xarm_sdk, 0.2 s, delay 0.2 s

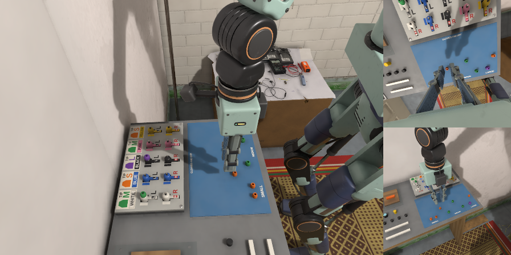R 399 254 57, 1 0 -100, 17 -99 0, 19. Base. Camera 416 611 514, 11 -69 -72, -99 -13 -4
arm.set_servo_cartesian([398.6, 254.2, 56.7, 179.7, -0.5, 9.8])
arm.set_gripper_position(114)
base.move(0.0, 0.0, 0.0)

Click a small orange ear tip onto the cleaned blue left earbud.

arm.set_servo_cartesian([383.6, 254.7, 37.4, 179.8, 0.0, 8.9])
